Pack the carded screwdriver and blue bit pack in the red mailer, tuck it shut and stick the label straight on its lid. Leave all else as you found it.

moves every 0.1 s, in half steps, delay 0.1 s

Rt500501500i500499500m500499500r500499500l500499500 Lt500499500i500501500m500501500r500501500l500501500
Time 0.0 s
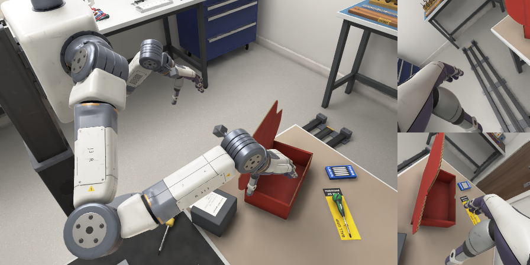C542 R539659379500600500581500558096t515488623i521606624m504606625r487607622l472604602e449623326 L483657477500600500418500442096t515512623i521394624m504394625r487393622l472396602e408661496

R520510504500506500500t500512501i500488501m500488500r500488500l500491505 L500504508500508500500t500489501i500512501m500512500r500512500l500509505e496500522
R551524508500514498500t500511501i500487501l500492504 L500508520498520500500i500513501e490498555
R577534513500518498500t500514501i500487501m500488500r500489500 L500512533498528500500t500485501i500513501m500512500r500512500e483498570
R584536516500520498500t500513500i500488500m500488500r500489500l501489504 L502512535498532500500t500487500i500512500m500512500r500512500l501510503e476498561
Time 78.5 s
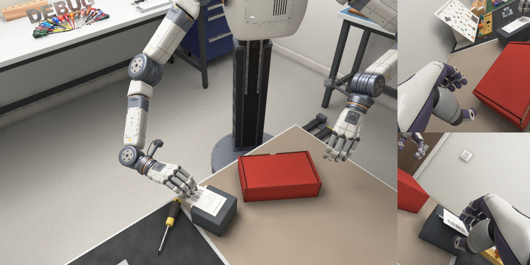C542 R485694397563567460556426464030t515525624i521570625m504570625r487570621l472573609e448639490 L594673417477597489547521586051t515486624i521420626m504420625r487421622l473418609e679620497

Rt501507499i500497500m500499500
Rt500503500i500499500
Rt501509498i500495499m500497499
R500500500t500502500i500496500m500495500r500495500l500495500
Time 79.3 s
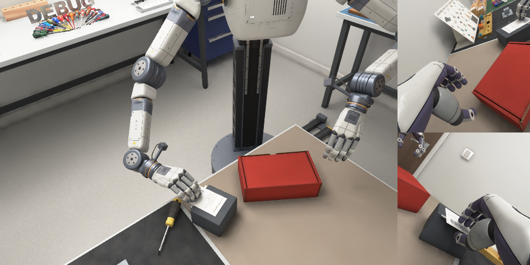C542 R487694396563567460556426464016t515532625i521564625m504563626r487562621l472564609e449639489 L594673417477597489547521586051t515486624i521420626m504420625r487421622l473418609e679620497

Rt500505500i500495500m500494500r500495500l500494500
Ri500496500m500495500r500495500l500494500
Rt500504500i500495500m500499500r500495500l500494500
R500502500t500506500i500495500m500500499r500495500
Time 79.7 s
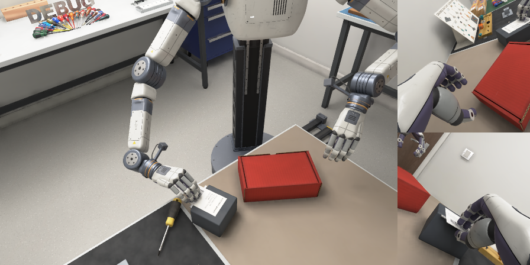C542 R487694396563567460556425464008t515535625i521558625m504559626r487556622l472556610e449639489 L594673417477597489547521586051t515486624i521420626m504420625r487421622l473418609e679620497

Rt500501500i500495500r500496500
Rt501508498i500497499m500496499r500498499
Rt501509496i500497498m500496499r501497499
R500498498t501511496i500496498m500495499l500499500
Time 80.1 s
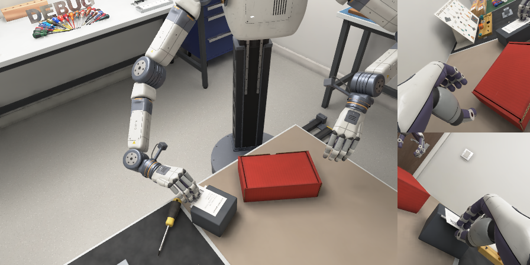C542 R487694396563567460556425464006t515536625i521556626m504557625r487554622l472553609e449639489 L594673417477597489547521586051t515486624i521420626m504420625r487421622l473418609e679620497

R502492500m500495499
R500482500i500494498
R500466502m500495498r500497498
R498444502t501507498i499495498r500496498
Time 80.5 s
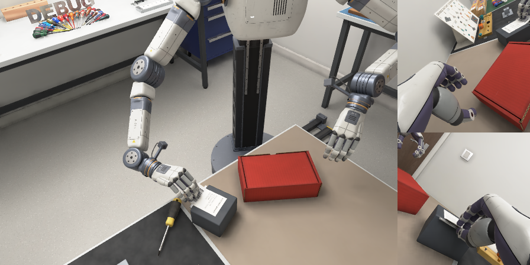C542 R487691396563567460556426464000t515541623i521554625m504555625r488553622l472552609e446637491 L594673417477597489546521586051t515486624i521420626m504420625r487421622l473418609e679620497

R496418501t501508498i499495498r500499499
R500402498t501508498i499495498
R507396497t501509497i500494498m501497499
R509416496t501510496i500493497m501496498
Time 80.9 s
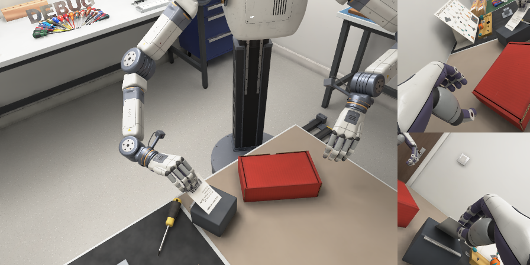C542 R487675396563567460556426464000t515543623i521554625m504554625r488551621l472552609e436629496 L594672417477597489547521586051t515486624i521420626m504420625r487421622l473418609e679620497

R505456497t501511496i500492497
R502488500t501512496i499491497m500495498l500499500
Rt501513495
hold
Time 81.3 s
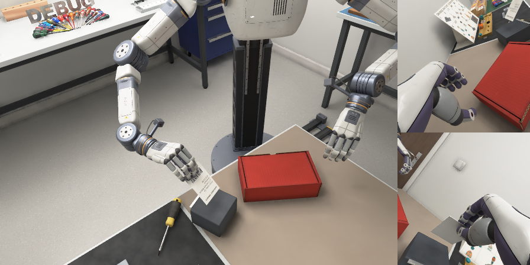C542 R488666395563567460556426464000t515543623i521554625m504554625r488551621l472552610e434626496 L594673417477597489547521586051t515486624i521420626m504420625r487421622l473418609e679620497

R502500500500502500500t502514494i499490496m500494497
R517486505500514500500
R536472515500528500500
R562470528500536500500
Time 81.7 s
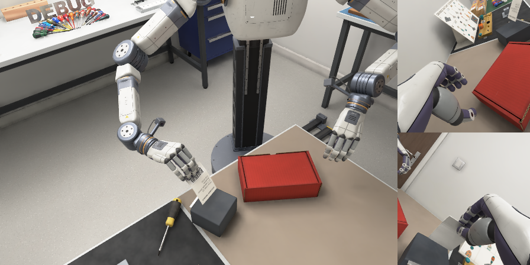C542 R490665396560567456554426460000t515543623i520554625m504553625r488551621l472551609e432626501 L594673417477597489547521586051t515486624i521420626m504420625r487421622l473418609e679620497

R585476536500536500500
R598486539500534500500
R602492540498530500500
R604498540498530500500
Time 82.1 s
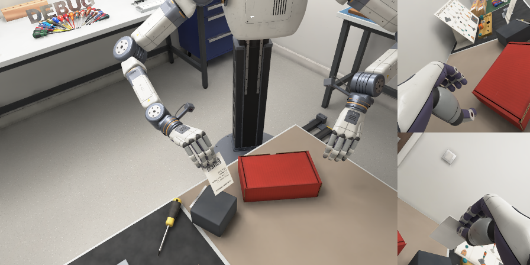C542 R504661402549567445544426450000t515543623i520554625m504553625r488551621l472551609e432629509 L594673417477597489547521586051t515486624i521420626m504420625r487421622l473418609e679620497

R604502540500528500500
R604506540500528500500t501513495
R604510540500526500500e607590539
R604514540500528500500e628588547
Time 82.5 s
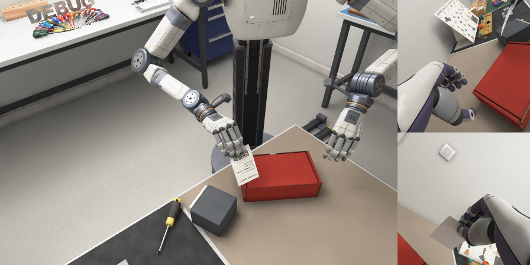C542 R528661410536567435532426441000t515543623i520554625m504553625r488551621l472551609e452651519 L594673417478597489547521586051t515486624i521420626m504420625r487421622l473418609e679620497

R602518540500528502500 L498500500500502498500t500495500i500505500m500505500r500504500l500505500
R600524539500532502500e673568574 L491504492501514494500t500494500i500503500m500501500
R593530536500534500500e672546571 L483506483504528491500t500496500i500504500m500504500
R576538527500536500500e651522561 L480506478504536489500t501493499i500505499
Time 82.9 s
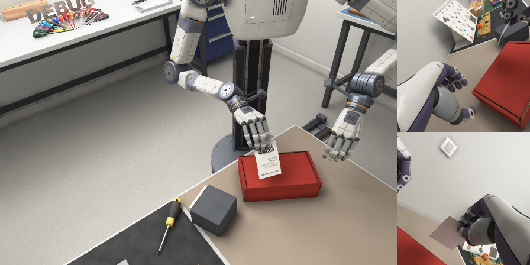C542 R548665418520567429519426436000t515543623i520554625m504553625r488551621l472551609e484665532 L593673416479597491553519583043t515481625i521424626m504423625r487424622l473423609e677617492

R554538516500534500500e616506542 L479506480504536491500t500499500i500502500
R531524510500522500500e569500523 L486504487503524494500t500501500
R509508504e523500506
Re502500500
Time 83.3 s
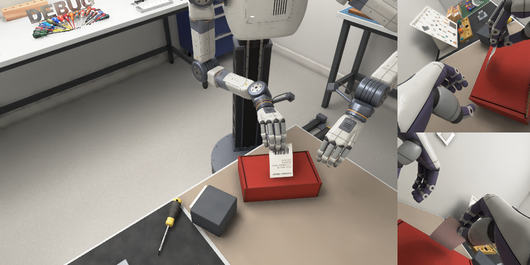C542 R557671421506567426506426433000t515543623i520554625m504553625r488551621l472551609e500666538 L590674413484599497569513571039t515480624i521426626m504425625r487424622l473423609e674614486

hold
hold
L500500500
L498500500500502498500
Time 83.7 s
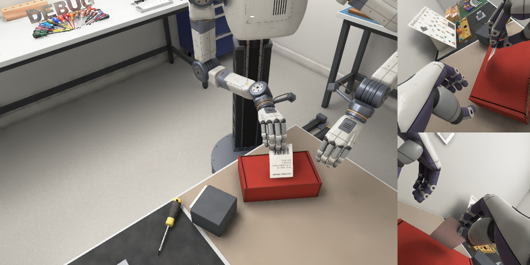C542 R557671421506567426506426433000t515543623i520554625m504553625r488551621l472551609e500666538 L590674413484599497569514571040t515481624i521426626m504425625r487424622l473423609e675614486

L491502492501514494500
L483506484504528491500
L479508480506536489500
L477508479506538489500
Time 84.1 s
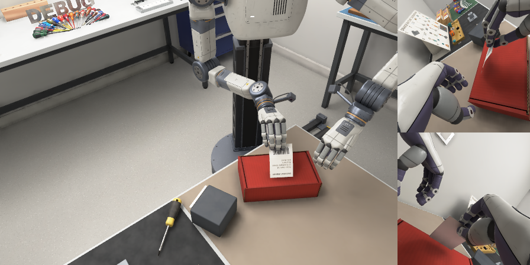C542 R557671421506567426506426433000t515543623i520554625m504553625r488551621l472551609e500666538 L587675411489599502580508559040t515481624i521426626m504425625r487424622l473423609e670613480

L479506482504538489500
R500500500 L479506482504536489500
R501506492500496502500t501512496i500489496m501494497e485502483 L486504489503524493500
R499512484499492504500e471504468
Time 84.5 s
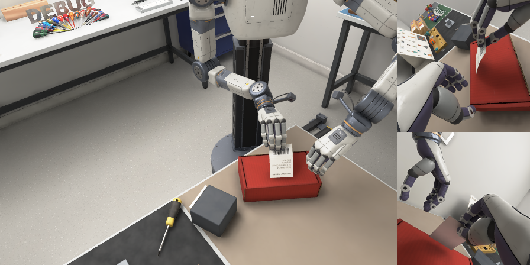C542 R557672421507567426507426433000t515543623i520554625m504553625r488551621l472551609e499666537 L584676408497600506592500539040t515481624i521426626m504425625r487424622l473423609e661613472

R499514485e471502470
R500518498e477500481 L498500500
R501524515e473498493 L482498499
R499532526e466498498 L462498499
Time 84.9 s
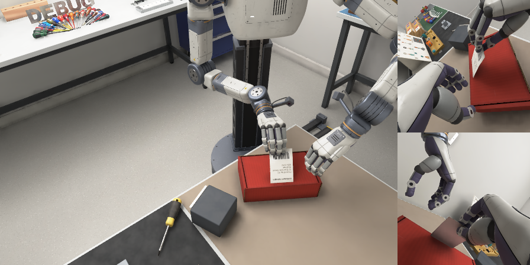C542 R557675420508567426510426434000t515542624i520553625m504553625r488551621l472551609e494666533 L583676408497600507592500538040t515481624i521426626m504425625r487424622l473423609e660613471

R497534528e462498495 L433500498
R497534524e463496489 L415508496
R498534520e466496483 L407522497
R499536516e471496480 L415536498
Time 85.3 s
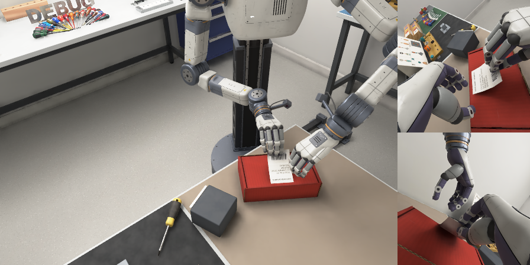C542 R557682425508567426510426434000t515542624i520553625m504553625r488551621l472551609e486665531 L567678407497600507592500538040t515481624i521426626m504425625r487424622l473423609e650615465

R500534512e480498486 L434552506
R500526508 L456556508
R501518504 L480550510500500498500
R502510502 L493536507
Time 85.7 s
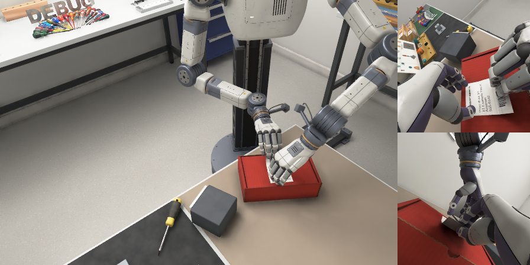C542 R556688427508567426510426434000t515542624i520553625m504553625r488551621l472551609e484665529 L557689408498600507592499538041t515481624i521426626m504425625r487424622l473423609e641621464

L499524504500500498500
Rt501510497i500492497m500495498 L500516502
Rt500503499i500497499m500499499 L504512501500500500500
Rt500499500i500501500m500501500r500501500l500501500 L504512501500500502500
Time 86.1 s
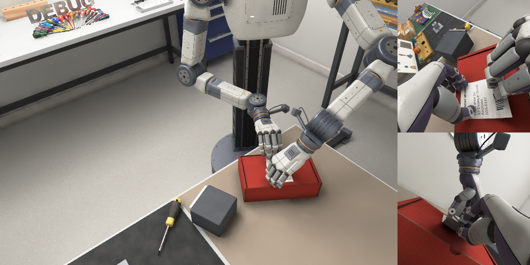C542 R557688427508567426510426434000t515542624i521553625m504553625r488551621l472551609e484665529 L556691409498600506592500538039t515481624i521426626m504427624r487424622l473423609e640622464

R500502498t500497500i500503500m500504500r500504500l500504500 Li500499500m500497502
Rt500495500i500505500m500505500r500506500l499505500
Rt500490500i500508500m500508500r500509501l500511500 Lm499496502
Rt500489500r500508501l500508500
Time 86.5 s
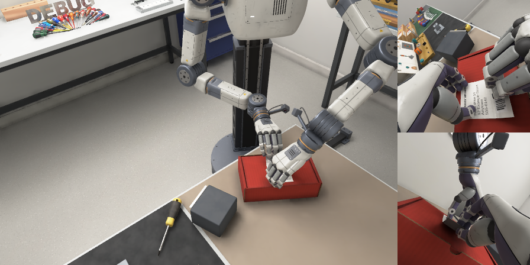C542 R557689427508567426510426434006t515537624i521559625m504558625r488557621l472557609e484665529 L556691409497600506592501538040t515481624i521426626m504428624r487424622l473423609e640622465

Rt500490500l500507500 Lm499495502
Rt500493500l500504500
Lm500494503
hold
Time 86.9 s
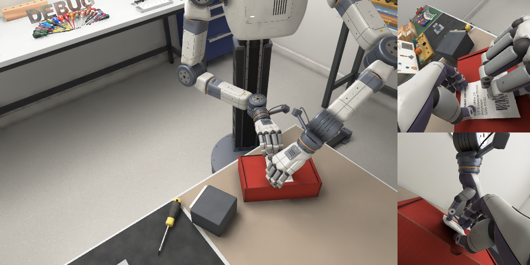C542 R557689427508567426510426434019t516528624i521563625m504562625r488563622l472565609e484665529 L556691409497600506592501538040t515481624i521425626m504428624r487424622l473423609e640622465

R500500502t499497500i500502500m500502500r500502500l500502500 Lm499493503
R498496510 L506510501500500502500m499493503
R497492524t499493500i500506500m500507501r500507500l500506500 L508510501499500506500m499492503
R497486546t500496500 L506512501499500508500
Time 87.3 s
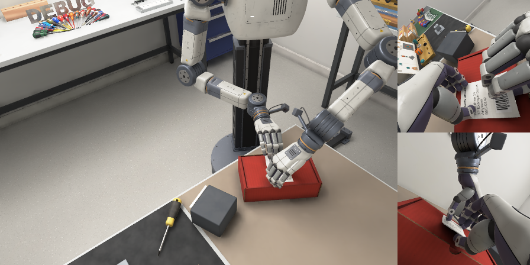C542 R556688429508567426510426434023t515526624i521564625m504564625r488564622l472566609e484665529 L556691409495600505592503538039t515480624i521425626m504427625r487424622l473423609e641623465

R498480567i500506500m500506500r500506500l500506500 L504512501499500508500
R495468578t500497500i500507500m500507500r500506500l500507500 L504512501
R495458578r500505500 L504512501
R489450559 L504500503t499501501m500502499e508492500
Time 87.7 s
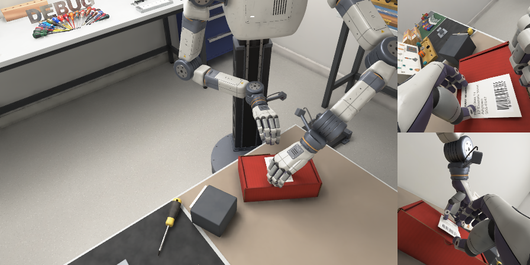C542 R556681445508567426510426434038t515521624i521573625m504574626r488574622l472576610e479663542 L557691409491600504592507538043t516480624i521425626m503420627r487424622l473423609e643624467

R483446535t500496500i500504500m500504500r500504500l500504500 L503486507m501503499
R467448534t500484500i500515500m500515500r500515500l500515499 L499478526m501504499
R452452548t500482500i500517500m500517500r500516500l500516498 L497476550500500500500m500503499
R444454561r500513500e431462540 L498492565
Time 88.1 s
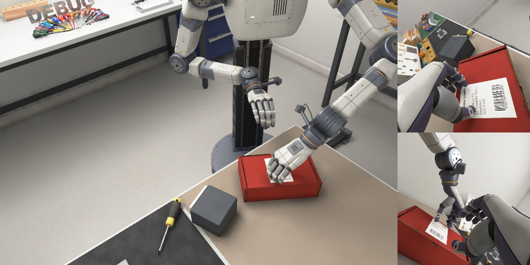C542 R549671453508567426510426433064t515508624i521587626m504587626r488587622l472590609e472659550 L557688414491600504592506538042t515481625i521425626m504424626r487424622l473423609e647622467

R444458559 L496506564t500500499
R462474538 L498522544
R485490513 L501526518
L499524504
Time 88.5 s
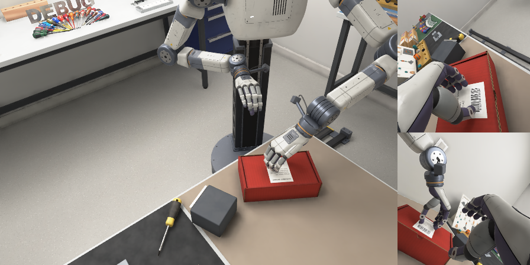C542 R542665462508567426510426434075t514501624i521592625m504592626r488592622l473591609e463652555 L556690423492600504592506538041t515481624i521425626m504425626r487424622l473423609e651623470

L500518500
L500514500
Lt501499501
Lt501498501
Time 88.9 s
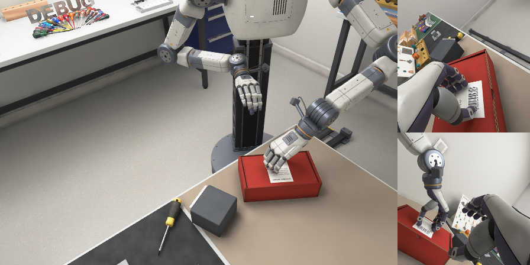C542 R542665462508567426510426434076t514501624i521592625m504592626r488592622l473591609e463653555 L556691423492600504592506538042t514482624i521425626m504425626r487424622l473423609e650624470

hold
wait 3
R499500496 Lt501497500
hold
R499502496
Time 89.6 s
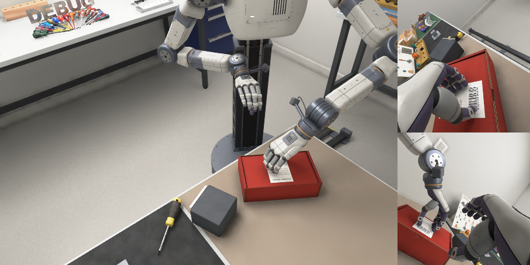C542 R542665462508567426510426434076t514501624i521592625m504592626r488592622l473591609e463653555 L556691423492600504592506538042t515482625i521425626m504425626r487424622l473423609e650624470

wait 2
R500500498 Lt501497500
L502502500t501496500
L504478503
L511448504t501509500i500489500m500490500r500490500l500489500e525472499
L525426507t500519500i500483500m500483500r500484500l500486500
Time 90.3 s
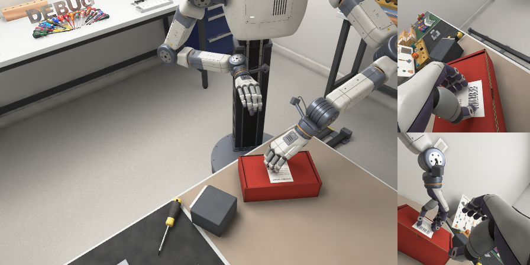C542 R542665461508567426510426434076t514501624i521592625m504592626r488592622l473591609e463653555 L557688423492600504592506538039t516479625i521425626m504425626r487424622l473423609e653621470

L544420513t499518500r500485500
L558418515
L568420517l500497499
L570422519l500497499
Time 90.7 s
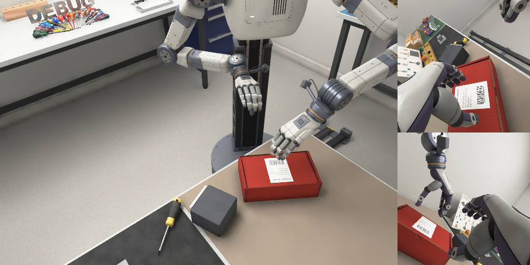C542 R542665461508567426510426434076t514501624i521592625m504592626r488592622l473591609e463652555 L566672426491600504592506538074t515497625i521409626m504408626r487408622l473409609e665613474

L556436517
L529466510
hold
hold
